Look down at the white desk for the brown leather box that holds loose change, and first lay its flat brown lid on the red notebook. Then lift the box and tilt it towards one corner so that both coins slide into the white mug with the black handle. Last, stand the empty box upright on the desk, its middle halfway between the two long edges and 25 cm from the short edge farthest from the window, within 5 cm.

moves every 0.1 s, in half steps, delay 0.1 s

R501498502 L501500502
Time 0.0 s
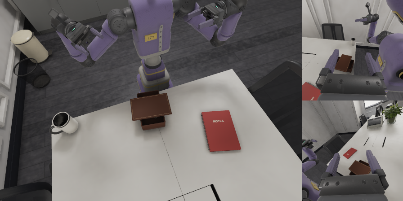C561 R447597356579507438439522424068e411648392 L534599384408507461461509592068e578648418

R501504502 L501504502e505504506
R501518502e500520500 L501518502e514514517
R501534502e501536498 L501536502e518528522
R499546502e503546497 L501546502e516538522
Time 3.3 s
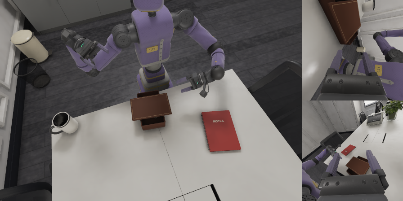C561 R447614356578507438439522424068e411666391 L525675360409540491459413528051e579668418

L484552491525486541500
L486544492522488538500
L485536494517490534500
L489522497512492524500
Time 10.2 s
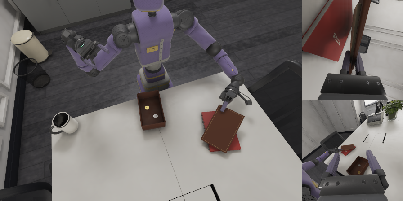C561 R447614356579507439439522424068e411666391 L578691333448526419486403478012e579670422

R526542470499482516496 L497506503501500498513
R530554463500478521500 L497506503505500497500
R533560460499476523497 L499506504508500494500
R535564458499476523500 L500506506513500491500
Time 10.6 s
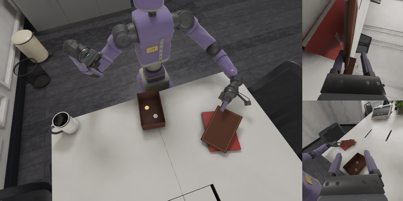C561 R452622350584515448445516418057e413668390 L578692333448527419485404477042e579670422

R535566458499476525496 L500508506516500490500
R535564460499476525500 L501510504518500489500
R535564458501476525497 L502510507518500489500
R533566460501474525500 L505508512513500491500
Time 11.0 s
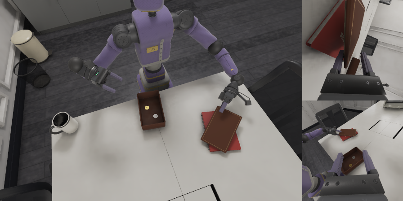C561 R461638339588533466462506408050e414668388 L578695333451541423478409465042e581667422

R533566460499476525496 L509506517511500493500
R533566460499476525500e523486457 L515502527508500494500
R532566462499476525497e534488450 L520498537505500497500e507498519
R532566464499476525500e542490450 L527492543504500499500
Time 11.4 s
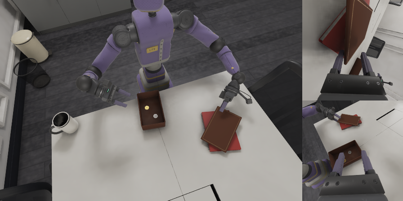C561 R469653329585549484481501402043e416664381 L580697337454551427473414457042e584665425

R532566464499476525496 L531482549505500497500
R533568466499476525500 L537464551507500496500
R532568470499476525500 L542448548510502495500
R530564476499478523500 L545432545513502491500
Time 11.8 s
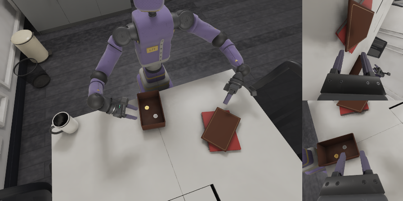C561 R476669321577564499500499400036e426662371 L587693347455555430471416453042e587661433

R526556483498482520500 L544424542513500491500
R515538492498488514500 L539426537513500491500
R507522498500492508500 L533434529511500493500
R504510501 L523452520507500496500
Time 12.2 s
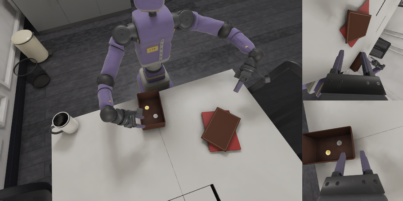C561 R482680317567574509514500401036e435660365 L596679355458563435466423447042e592650437

L512472514505500497500
L504486507
hold
hold
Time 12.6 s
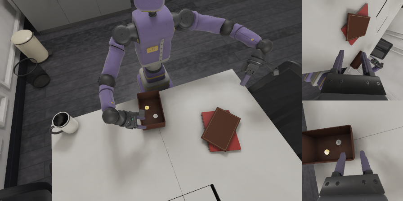C561 R483682316565576511516500401036e436660364 L602670358461568438463427442042e593647436

hold
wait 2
R496498505 L496498501
hold
R497498503 L495500503
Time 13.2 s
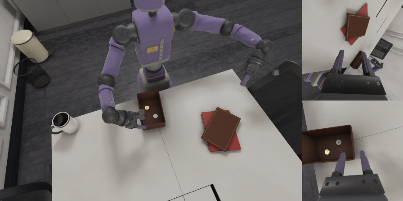C561 R482682317565576511516500401036e436660364 L601670358460568438463427443042e592647436

hold
L497498503
hold
R501504502
R505512504
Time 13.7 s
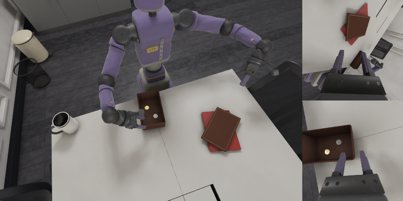C561 R482682317565575510516500401036e435660364 L601671358460568438463427443042e592647436

R510522507
R514532508
R519538508
R519538508
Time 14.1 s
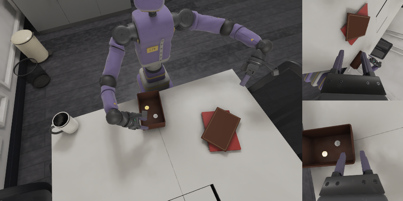C561 R485687317565576511516500401036e436663365 L601671358460568438463427443042e592647436

R517536507
R517534507498498499500
R513526506
R507514506500500500500
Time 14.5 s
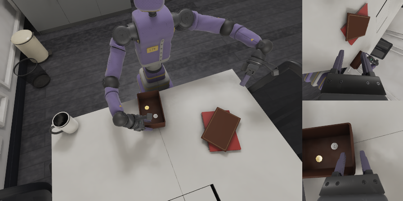C561 R490696318565575511517500401036e439666366 L601671358460568438463427443042e592647436

R501506504
hold
hold
R499498502500500500464
hold
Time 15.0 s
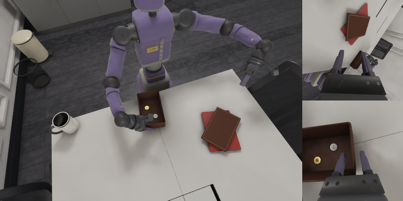C561 R490698319565575511517500401036e440667366 L601671358460568438463427443042e592647436

hold
R497498503
hold
hold
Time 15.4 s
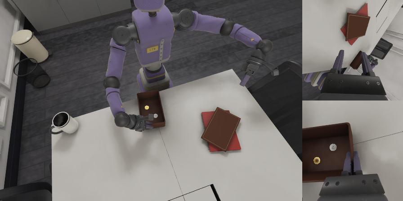C561 R490698318565576511517500401005e440667366 L601671358460568438463427443042e592647436

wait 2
R495490503
R493480504500502500500
R481464507502510501500
R468450509504518501500
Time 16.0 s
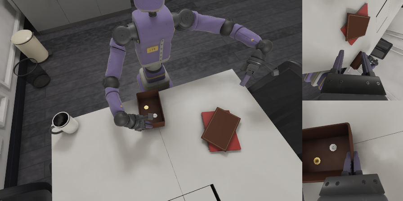C561 R490696318564576510516499401005e439666366 L601671358460568438463427443042e592647436

R450438512505528504500e458494515
R437434517507538504500e448492522
R430442519509546505500e441486528
R426450518510550507500e443480531
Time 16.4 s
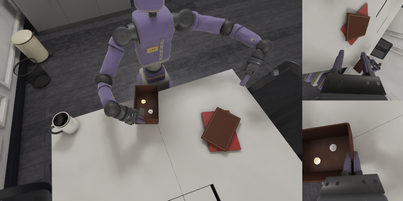C561 R480684321563577498494502400005e428665371 L601671358460568438463427443042e593647436

R428456516513550506500
R433462515513550504500
R435468514515552505500
R438470513516552503500
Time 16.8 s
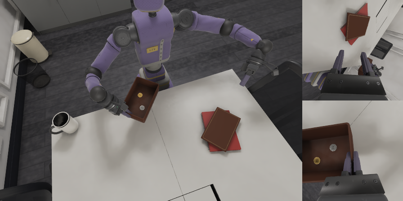C561 R465674324556581481456509410005e415660378 L601670358460568438463427443042e593647436

R442472512516550501500
R448476512516550501500e483482516
R452478508517550499500
R454480507516550496500
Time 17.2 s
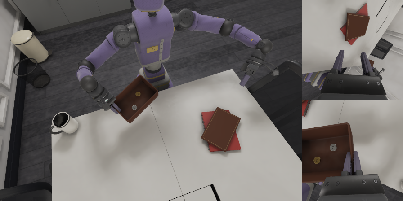C561 R452668326544585471425517436005e408654384 L601670358460568438463427443042e592647436

R454482507514550494500
R458482506514550494500
R461484505515550492500
R461484503513550491500
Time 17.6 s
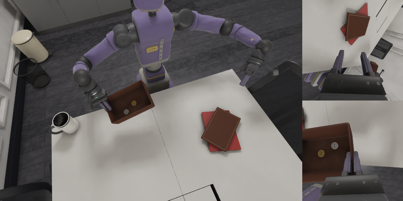C561 R442664327534587465407525472005e406652387 L601670358460568438463427443042e592647436

R462486501512550489500
R465488500510550488500
R465488500508550488500
R465488498508550486500
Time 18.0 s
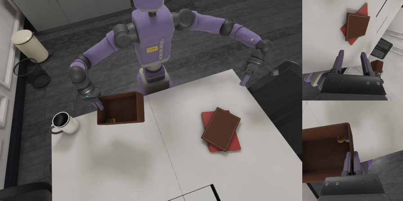C561 R435662326527588462406532508005e405651388 L601670358460568438463427443042e592647436

R466490496506550485500
R466490496505550485500
R466490496503548484500
R464490495503548484500e495490503
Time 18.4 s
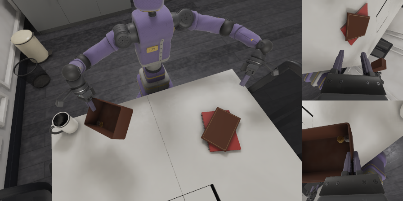C561 R426660325519588457423541550005e404651389 L601670358460568438463427443042e592647436

R464492494501550484500e494492505
R462492493499550483500
R461492492497548482500
R461494492494548484500
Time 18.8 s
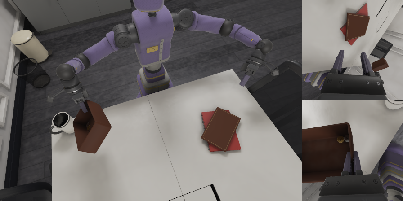C561 R419658323513587453449546573005e404650390 L601670358460568438463427443042e592647436

R459496492493548483500
R456496493491548483500
R454496493488548484500
R455498491488546486500
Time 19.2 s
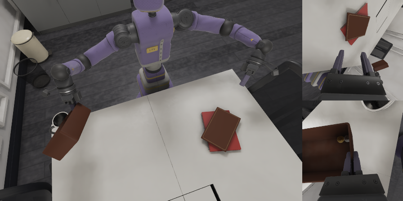C561 R408658320504584446492554584005e404652390 L601670358460568438463427443042e592647436

R458498494488542486500
R464498495487536488500
R474498496490526493500
R484498497495514496500
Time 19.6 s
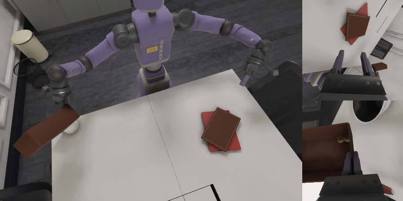C561 R398658318494579439526560576005e405655391 L601670358460568438463427443042e592647436

R494498500496506499500
hold
R501496504
hold
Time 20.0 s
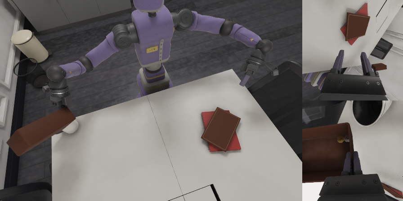C561 R396658318491578438532561573005e405656390 L601670358460568438463427443042e592647436

R501496502498500501500
R501498502494502500500
R501500502490506497500
R499500502488510492500
R498502501483514489500
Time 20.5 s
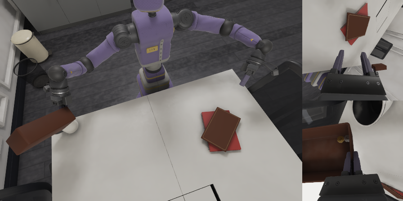C561 R396658318491576436534563570005e406658391 L601670358461568438463427443042e592647436

R494506500477516487500
R491510502474518484500
R491512503474518484500
R492512506471516485500
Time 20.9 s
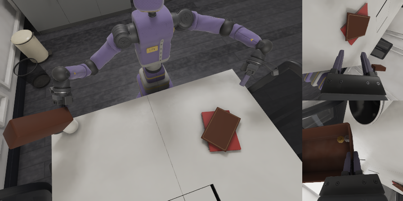C561 R395660317490566426550568554005e410666393 L601670358461568438463427443042e592647436

R491510510469512485500
R491510510469510485500
R493508508470510487500
R495506509472508489500
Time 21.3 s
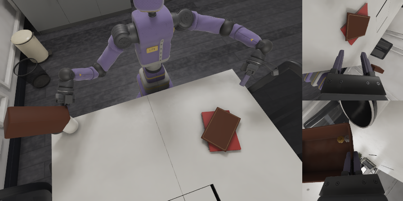C561 R393663318489549414563571532005e417677397 L601670358460568438463427443042e592647436

R495502509476506491500
R495498509478506491500
R495496509478504491500
R497498510478502491500
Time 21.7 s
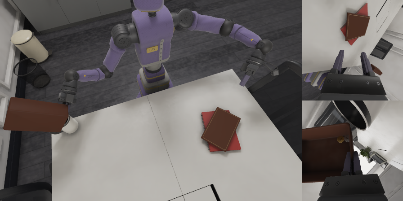C561 R392664320487535407569570516005e424683400 L601670358460568438463427443042e592647436

R497498510477502493500
R497498510477502493500
R495498511478502491500
R495498511477502493500
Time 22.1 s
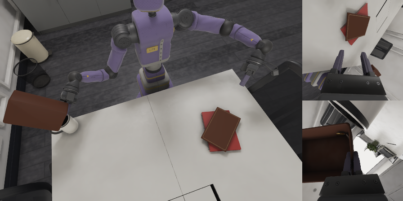C561 R391664322486519403574567503005e430687401 L601670358460568438463427443042e592647436

R497496510479500494500
R498496508483500495500
R498498506489500497500
R499498504494500498500
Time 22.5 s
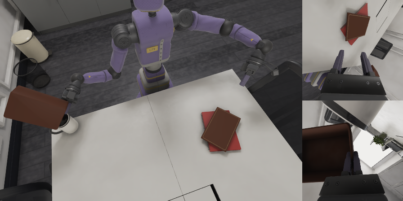C561 R390664324486502401578561490005e434689403 L601670358460568438463427443042e592647436

R499498504496500499500
R501498504498500501500
hold
R499498502
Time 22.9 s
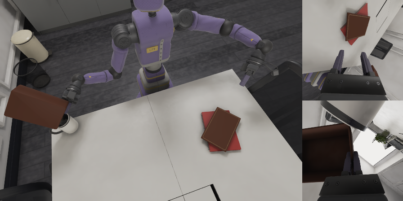C561 R390664324486499401579560488005e435690403 L601670358460568438463427443042e592647436

hold
R502496501
R509494498503498503500
R520492496511496505500
